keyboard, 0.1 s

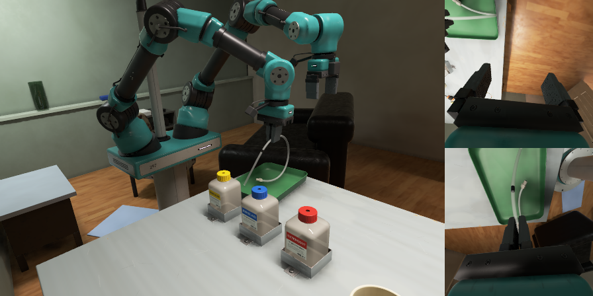R 138 270 822, -8 100 3, -74 -8 67, 5. L 308 158 902, 0 100 0, 77 0 64, 94. Camera 433, -2 34 94, 100 7 0

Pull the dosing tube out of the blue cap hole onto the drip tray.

R> d5 f15 s10 q1 j1 x5
